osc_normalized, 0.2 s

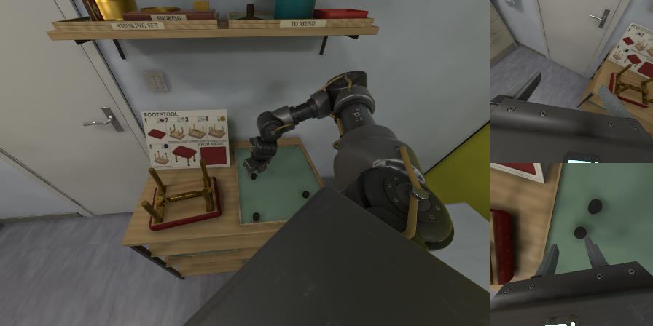R 463 -407 911, 30 -5 -95, -15 -99 0, 50. L 473 392 1266, 79 -17 -59, -27 -96 -9, 110. Base. Head -41 46. Camera 110 -54 1487, 52 -45 -72, -66 -76 0

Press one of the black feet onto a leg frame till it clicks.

[-0.026, -0.089, -0.026, -0.011, -0.033, 0.019, 0.09, 0.000, 0.000, 0.000, 0.000, 0.000, 0.000, -1.00, 0.000, 0.000, 0.000, 0.000, 0.000]
